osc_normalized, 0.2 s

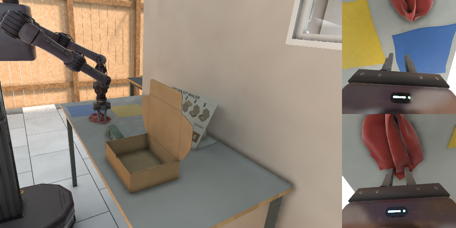R 490 5 825, 0 0 -100, 100 0 0, 30. L 540 220 912, 0 0 -100, -97 23 0, 32. Base. Camera 137 -1573 1461, 46 82 -34, 88 -47 6

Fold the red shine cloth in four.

[-0.001, 0.002, -0.026, 0.000, 0.000, 0.000, 0.45, 0.000, 0.000, 0.000, 0.000, 0.000, 0.000, 0.41, 0.000, 0.000, 0.000]
